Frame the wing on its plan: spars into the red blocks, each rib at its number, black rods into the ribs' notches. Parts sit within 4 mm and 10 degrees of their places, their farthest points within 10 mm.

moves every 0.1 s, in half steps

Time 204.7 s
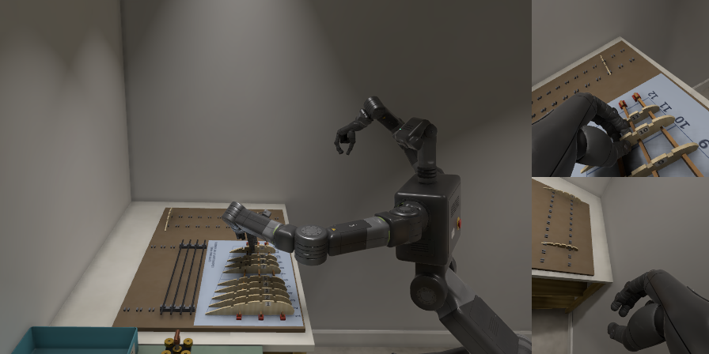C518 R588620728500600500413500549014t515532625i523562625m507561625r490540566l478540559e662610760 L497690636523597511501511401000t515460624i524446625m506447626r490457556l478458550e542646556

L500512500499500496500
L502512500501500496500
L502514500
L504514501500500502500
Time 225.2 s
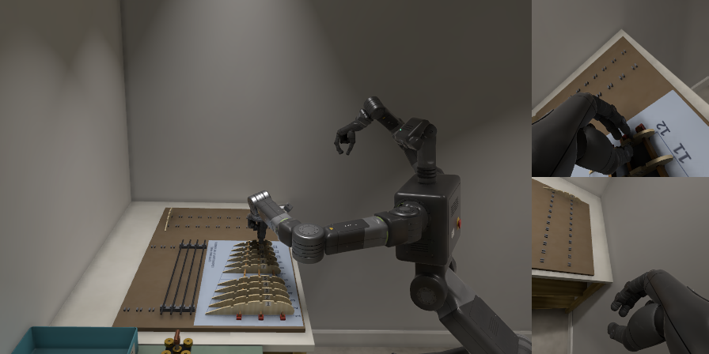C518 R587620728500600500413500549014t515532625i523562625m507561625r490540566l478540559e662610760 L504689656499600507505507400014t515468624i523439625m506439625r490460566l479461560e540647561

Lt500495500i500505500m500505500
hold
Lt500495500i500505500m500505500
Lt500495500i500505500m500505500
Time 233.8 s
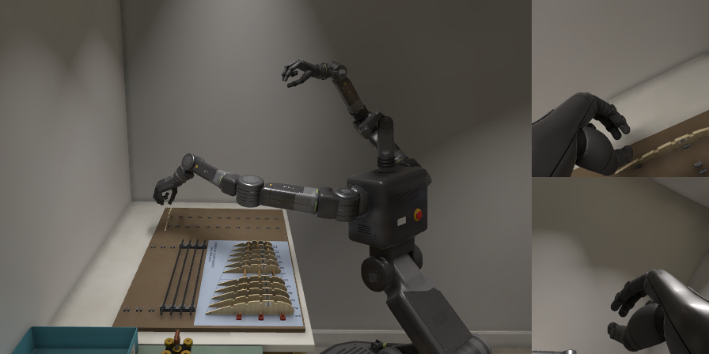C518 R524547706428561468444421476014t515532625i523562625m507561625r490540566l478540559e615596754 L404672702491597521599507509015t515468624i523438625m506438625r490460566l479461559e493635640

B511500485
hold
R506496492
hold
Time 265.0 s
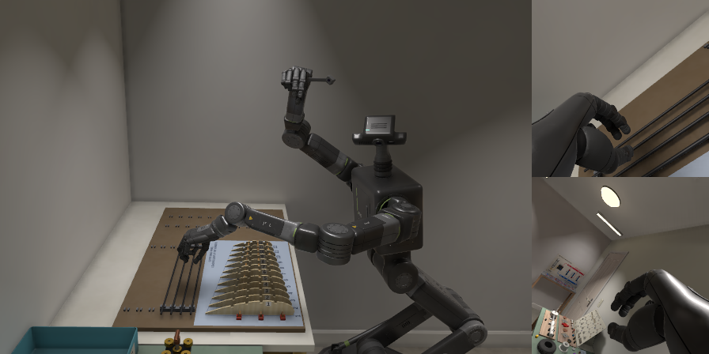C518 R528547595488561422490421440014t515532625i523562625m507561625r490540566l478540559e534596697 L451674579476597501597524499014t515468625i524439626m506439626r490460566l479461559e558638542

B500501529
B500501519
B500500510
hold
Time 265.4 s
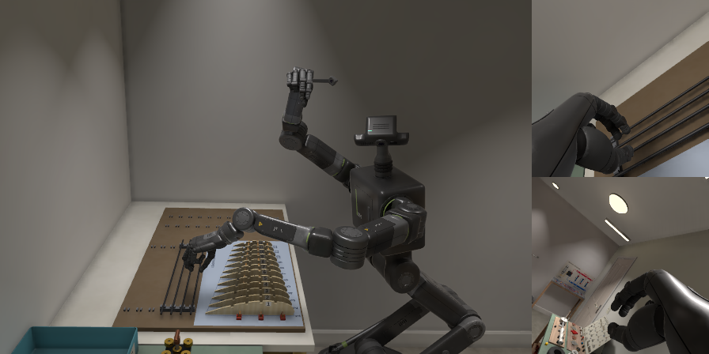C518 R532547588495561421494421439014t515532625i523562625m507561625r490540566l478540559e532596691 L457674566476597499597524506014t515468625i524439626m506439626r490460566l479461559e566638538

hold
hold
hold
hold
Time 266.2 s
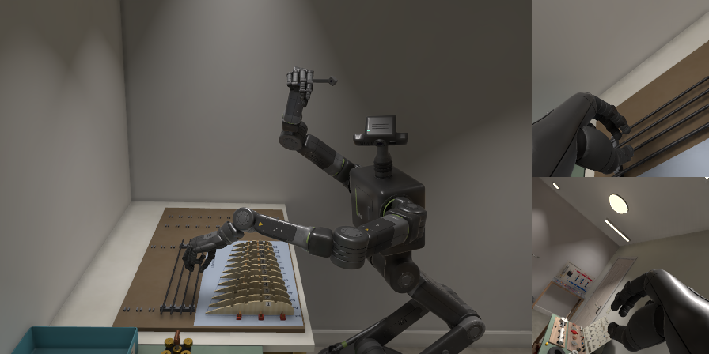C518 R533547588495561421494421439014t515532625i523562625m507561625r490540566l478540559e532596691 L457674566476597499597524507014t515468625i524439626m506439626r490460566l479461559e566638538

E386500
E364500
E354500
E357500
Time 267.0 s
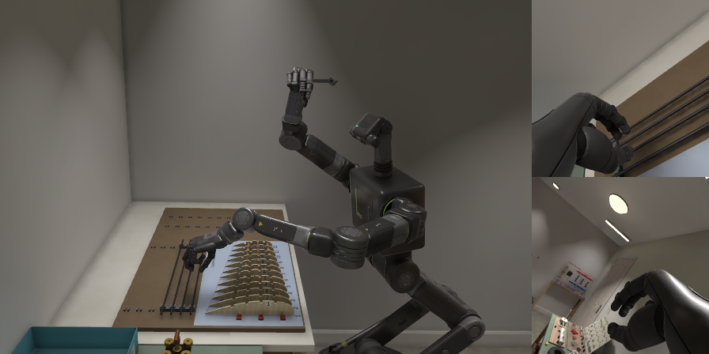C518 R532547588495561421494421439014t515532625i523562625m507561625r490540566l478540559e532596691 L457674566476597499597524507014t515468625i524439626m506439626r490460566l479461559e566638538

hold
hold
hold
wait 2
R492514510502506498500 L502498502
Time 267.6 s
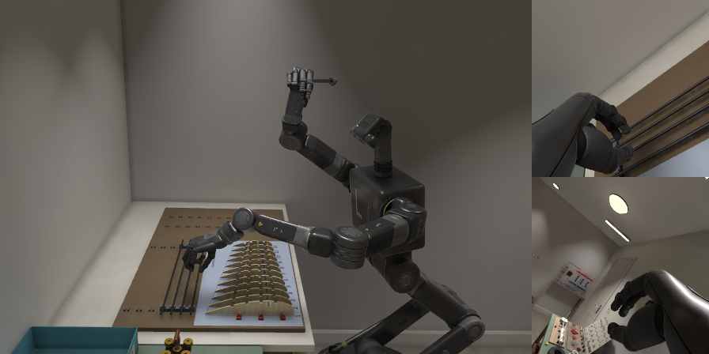C518 R532547588495561421494421439014t515532625i523562625m507561625r490540566l478540559e532596691 L457674566476597499597524507014t515468625i524439626m506439626r490460566l479461559e566638538

R480532518505512497500 L501500504
R461560530509520496500 L501504504
R449580538511526494500 L499506504
R439598544515534495500 L500508502
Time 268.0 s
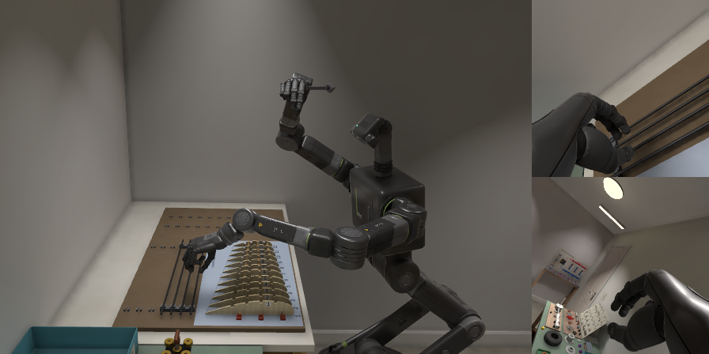C518 R526557592487565425485424436014t515532625i523562625m507561625r490540566l478540559e528599699 L457675566476597499597524507014t515468625i524439626m506439626r490460566l479461559e565638538

R434606547516538493500 L502508502
R432610547518538494500 L502508502
R430612546516538491500 L502508502
R430614546516538491500 L499508504
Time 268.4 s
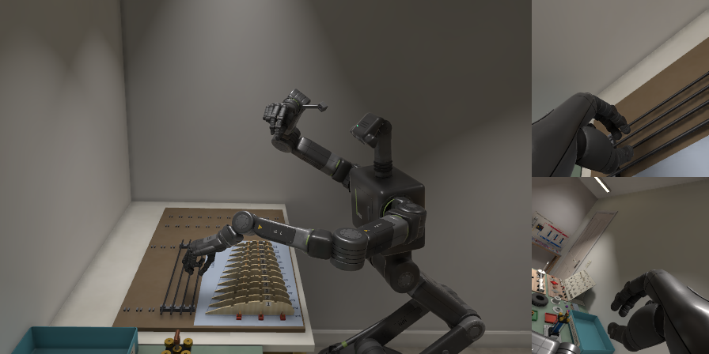C518 R512578601474573437466432435014t515532625i523562625m507561625r490540566l478540559e525604712 L457677566476597499597524507014t515468625i524439626m506439626r490460566l479461559e565639538

R430614546516538491500 L499510504
R430614546517536489500 L501508504500502500500
R431612544515536489500 L502508502
R431614544515536489500 L502508502
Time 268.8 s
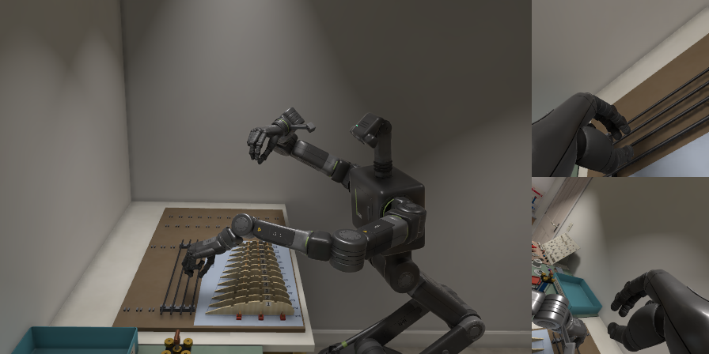C518 R500598609466580450449440438014t515532625i523562625m507561625r490540566l478540559e523610719 L456679567476597499597524506014t515468625i524439626m506439626r490460566l479461559e565641539

R433614543513536488500 L500510502
R433616543513534488500 L500508502
R433618543511534488500 L502508502
R433616543511534488500 L502508502
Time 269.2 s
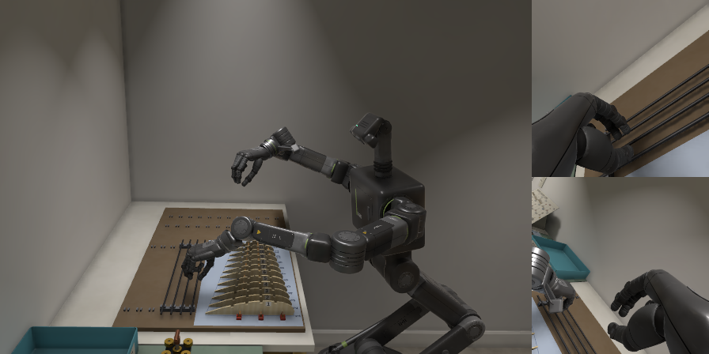C518 R485623618463587467429450449014t515532625i523562625m507561625r490540566l478540559e521618722 L456681567476597499597524506014t515468625i524439626m506439626r490460566l479461559e565642539

R434618541511536488500 L502510502
R434618541509536486500 L502508500
R436620539507534485500 L502508502
R436620541507534485500 L502508502
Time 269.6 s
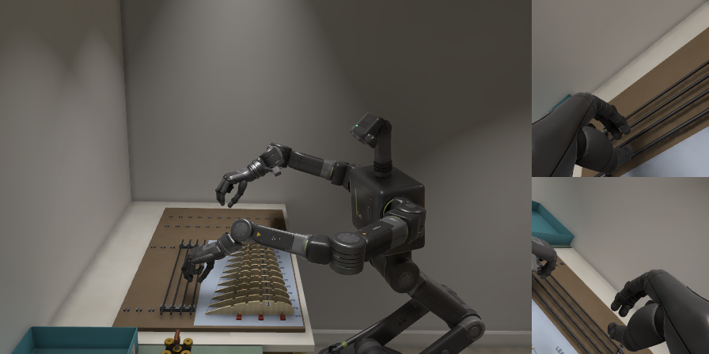C518 R474643625465591479417459462014t515532625i523562625m507561625r490540566l478540559e519626722 L456683567476597499597524506014t515468625i524439626m506439626r490460566l479461559e565643539

R434620541507534487500 L501510504
R434618541507532487500 L500510502
R436618539507532487500 L500508502
R440612538507530487500 L502506500
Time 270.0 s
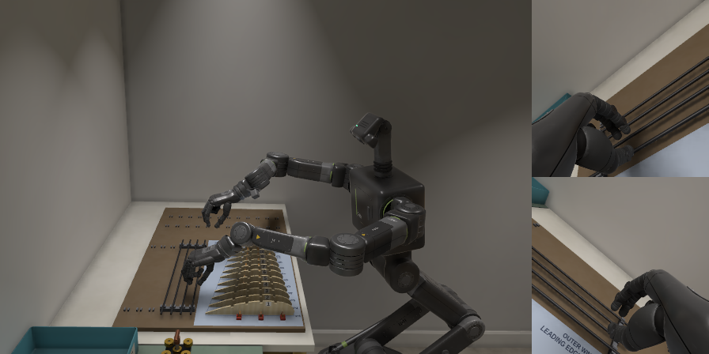C518 R461667633470595491407469480014t515532625i523562625m507561625r490540566l478540559e517635720 L456686567476597499597524506014t515468625i524439626m506439626r490460566l479461559e565644539

R450602534506528489500 L502506502
R466578523504518493500
R483556513501510496500 L502504502
R495528505
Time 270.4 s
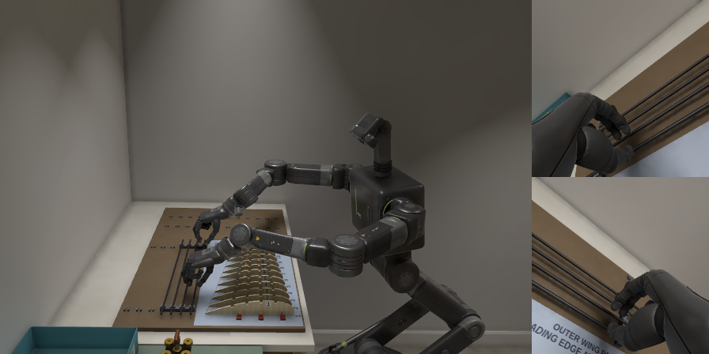C518 R452686639476597498403476494014t515532625i523562625m507561625r490540566l478540559e516642716 L456687567476597499597524506014t515468625i524439626m506439626r490460566l479461559e565644539

hold
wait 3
R502498500
L504496501
R500498498 L506496501
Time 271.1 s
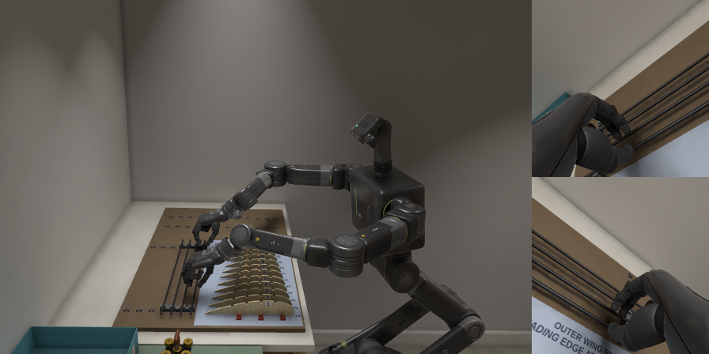C518 R452688639476597498403476495014t515532625i523562625m507561625r490540566l478540559e516643716 L456687567476597499597524506014t515468625i524439626m506439626r490460566l479461559e565645539

hold
R502496500
hold
hold
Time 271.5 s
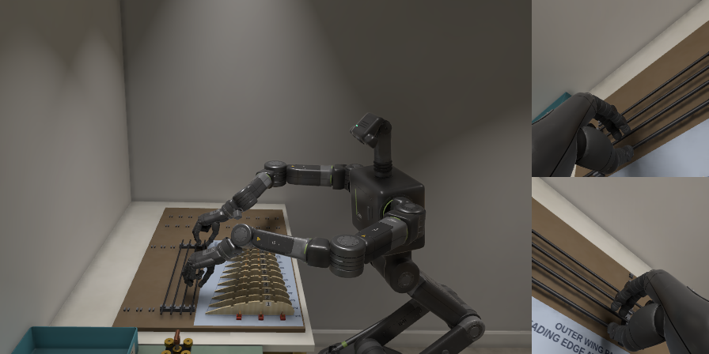C518 R452687639476597498403476495014t515532625i523562625m507561625r490540566l478540559e516643716 L456687567476597499597524506014t515468625i524439626m506439626r490460566l479461559e565645539

R501510504502502500500 L500510502498502500500
R503524505 L497524503
R503534505 L499534504
R502530502 L500530502
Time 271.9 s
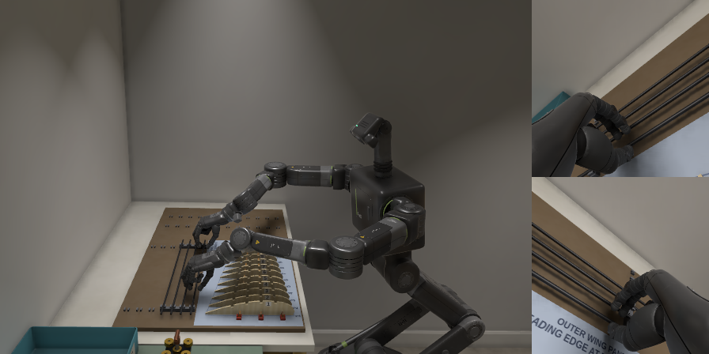C518 R452691639476597499403476495014t515532625i523562625m507561625r490540566l478540559e516645715 L456691567476597498597524505014t515468625i524439626m506439626r490460566l479461559e564647540

R502516502 L502516500e500504502
L502506500
hold
R502498502
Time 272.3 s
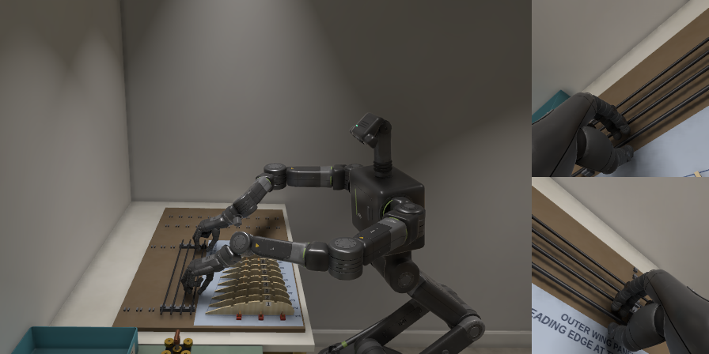C518 R452694639476597499403476495014t515532625i523562625m507561625r490540566l478540559e516646715 L456694567476597498597524505014t515468625i524439626m506439626r490460566l479461559e564647540

hold
hold
Rt500504500i500498500m500497500 Lt500496500i500504500m500503500
Rt500506500i500496500m500495500 Lt500494500i500506500m500506500
Rt500506500i500495500m500495500 Lt500494500i500506500
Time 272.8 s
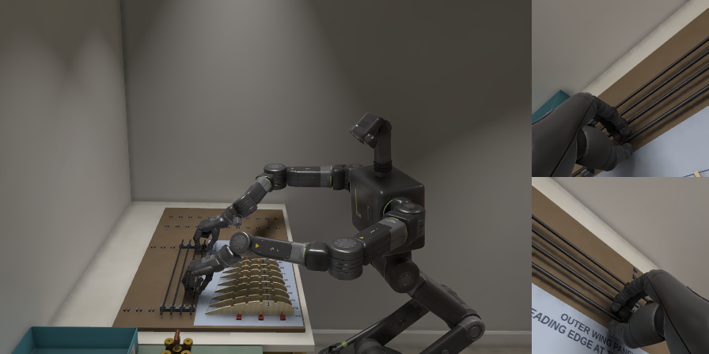C518 R452694639476597499403476495007t515536625i523559625m507557625r490540566l478540559e516646715 L456694567476597498597524505006t515464625i524443626m506443626r490460566l479461559e564647540

Rt500506500i500495500m500495500 Lt500494500i500506500m500506500
Rt500506500i500495500m500495500 Lt500499500i500503500m500506500
Rt500500499i500495500m499500500 Lt500495498i499503498m500502498
Rt501506498i500499499m499497498 Lt501490496i498505497m500503497r500499498l500500498
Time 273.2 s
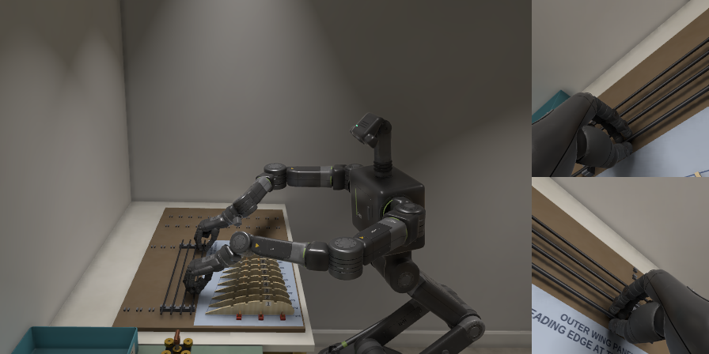C518 R452694639476597499403476495003t515537625i524555626m507556626r490540566l478540559e516646715 L455694567476597498597524505003t515463625i524445626m507446626r490460566l479461559e564647540

Rt501511496i499497498m499495497r500500498l500500499 Lt501486494i498506497m499504496r500500497
Rt501515495i499496497m500494497r500500497l501500497 Lt501487496r500500497l501500497
Ri499495498m500494497 Lt501488496m499505498r500500497
R502496502r500500497l501501498 Lr500500497l501499498
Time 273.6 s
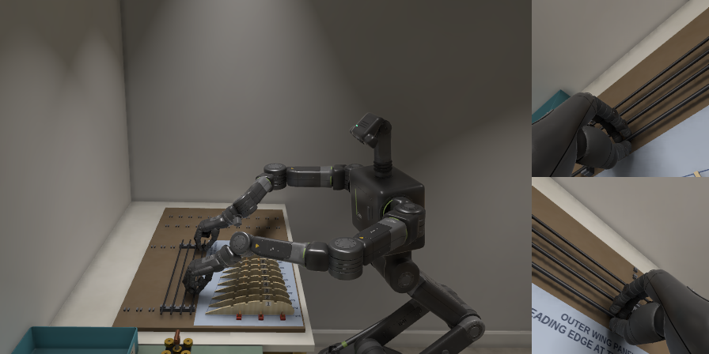C518 R452694639476597499403476495001t515539624i524556625m507555625r490540563l479540557e516646715 L456694567476597498597524505001t515461624i524445625m506445625r490460563l479461556e564647540

R502486502m499493497r500500497l500500498 L502486502r500500497l500500498
R502476502l500500498 L502476502
R502468502r500500497l500500498 L502468502r500499497l500500498
R502470500 L504470501
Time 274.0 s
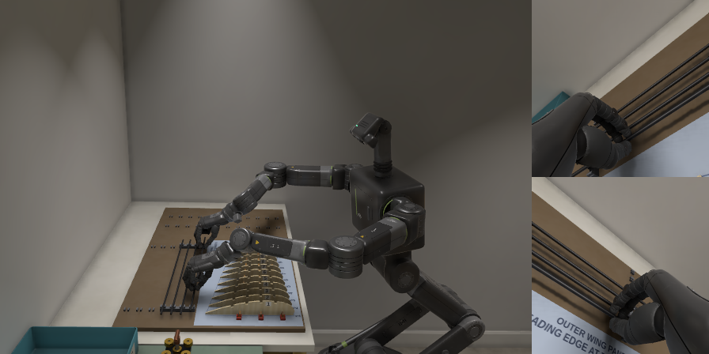C518 R452690639476597499403476495001t515539624i524556625m506555626r490540559l479540554e516645715 L456690567476597498597524505001t515461624i524445625m506445625r490459559l479460554e564646540

R502478500i499494498r500501497l500501498 L502478500r500499497l500499498
L502488500
hold
Rr499501499l500501498 Lr499499499l500499499
R502498502
hold
R503496503r500501499 L506496501t501489496r500499499
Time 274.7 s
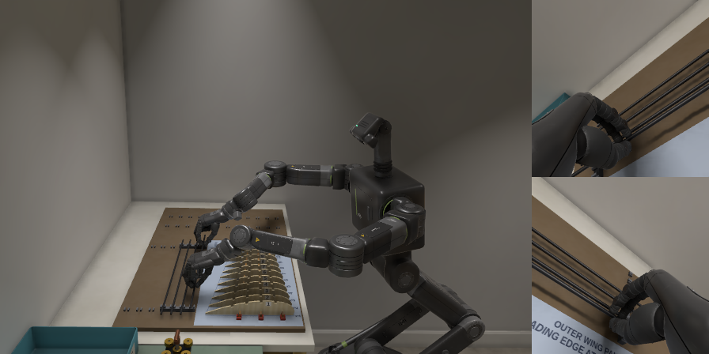C518 R452688639476597499403476495001t515539624i524555625m506555626r490542557l478542551e516643715 L456688567476597498597524505001t515461624i524445625m506445625r490458556l478459551e564645539

R516494503500500498500 L518492502500500498500
R534488503499500496500 L536484504499500496500
R560480505498498489500 L565474504498498489500
R585472506499498485500 L589468505499498485500e543472462
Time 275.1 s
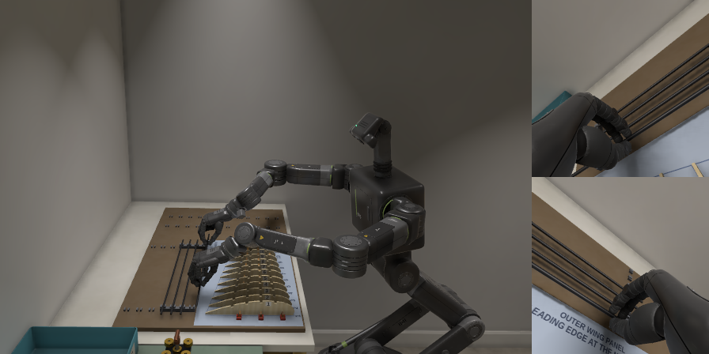C518 R455687639478597499403478495001t515539624i524555625m506555626r490543556l478542551e517642718 L460687567478598498597522505001t515462624i524445625m506445625r490458556l478459551e568643536

R603470508498498481500 L609464508500498482500e552468458
R615472507498498479500 L623466509498498479500e558468458
R621482508498496479500 L629474508497498477500e560474460
R625490507499496477500 L631482508497496477500e562482462
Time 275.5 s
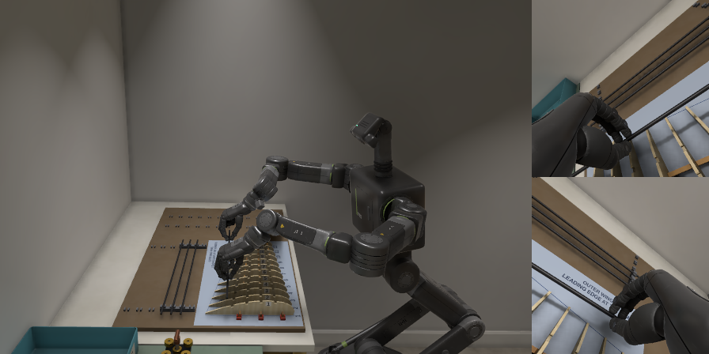C518 R478682640491600497401490493001t515539624i524555625m506555626r490543556l478542551e518639723 L484680569491600497599510506001t515462624i524445625m506445625r490458556l478459551e579638528

R623502509499496477500 L631494508499496477500e558490468
R621510508499498477500 L627502509499496477500e557488472
R605518507500498482500 L611510508498498479500
R585518506500498484500 L589514507500498484500
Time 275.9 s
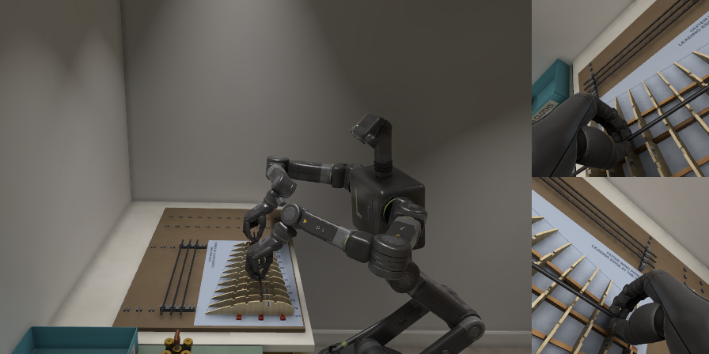C518 R501684642504600496400503491001t515539624i524555625m506555626r490543556l478542551e518640725 L507681570504600496600497509001t515462624i524445625m506445625r490458556l478459551e590635522

R552522505 L556520504501500488500
R528524504499500494500 L528522502
R510518502 L510516502
R504506501500500498500
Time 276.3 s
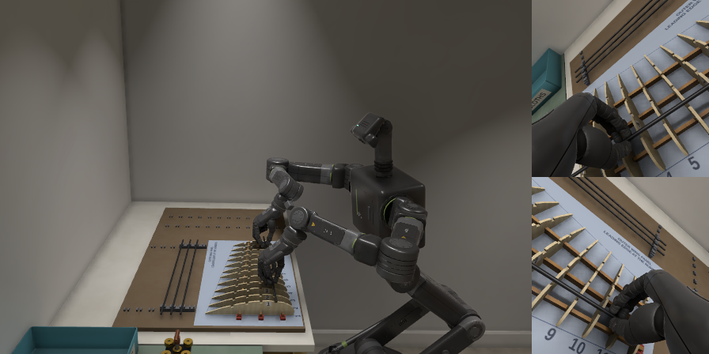C518 R508688642508600496401508491001t515539624i524555625m506555626r490543556l478542551e518642725 L515684570509600496599491509001t515462624i524445625m506445625r490458556l478459551e593637521

hold
R502498502
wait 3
R499498504
hold
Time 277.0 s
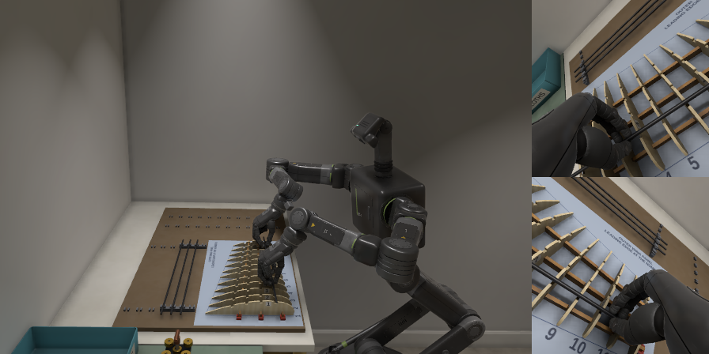C518 R508688642509600496401509491001t515539624i524555625m506555626r490543556l478542551e518642725 L515685570509599496599491509001t515462624i524445625m506445625r490458556l478459551e593637521

hold
hold
R502502502 L502500500
R502504502 L502504500
R502508502 L502508500
